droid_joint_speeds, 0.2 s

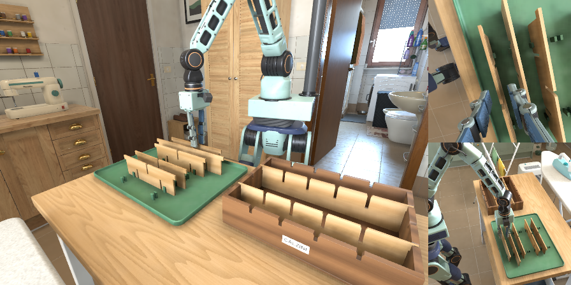R joints 15 29 -16 119 13 35 -119, 398 -200 91, -1 0 -100, 98 -19 -1, 30. Torso joints 402. Base. Camera 1035 201 364, -83 -43 -36, -45 89 -4

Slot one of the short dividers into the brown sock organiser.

[0.06, 0.15, 0.07, 0.00, 0.05, -0.15, -0.05, 0.78, 0.000, 0.000, 0.000, 0.00]
